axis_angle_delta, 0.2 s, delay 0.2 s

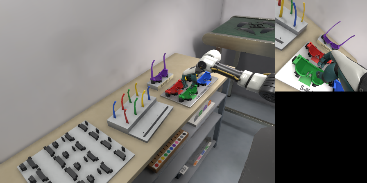R 517 -509 61, 0 0 -100, 99 -11 0, 17, tips 15 31 124, 24 63 126, 7 63 125, -10 40 66, -21 39 60. Base. Camera 172 405 697, 51 -65 -56, -82 -57 -9

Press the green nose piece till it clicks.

position: 0.1 1.5 -0.8; rotation: 0.76 -0.59 -0.28 0.1; gripper: 1.7; thumb: 0.0 0.0 0.0; middle: 0.0 0.1 0.0; ring: 0.0 0.0 0.0; little: 0.0 0.0 0.0
base: 0.0 0.0 0.0
